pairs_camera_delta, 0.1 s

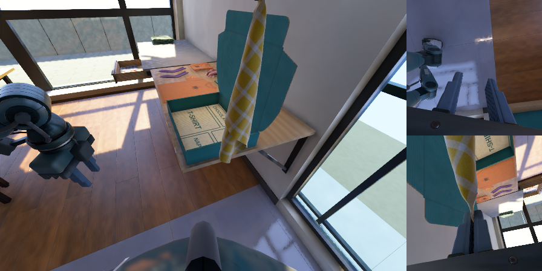R 109 -270 289, -7 1 100, -100 7 -7, 2. L -293 102 400, 0 72 70, 0 -70 72, 34. Base. Head 0 41. Camera 1339, 0 -75 -66

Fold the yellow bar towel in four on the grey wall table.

R: position x=+2 y=+0 z=+0 rotation rx=+0.0 ry=-0.1 rz=+0.1 grip=+1 | L: position x=+1 y=-1 z=+0 rotation rx=+0.0 ry=-0.1 rz=+0.1 | base forward=-4 left=+11 turn_left=+0.2 | head pan=+0.0 tilt=+0.1
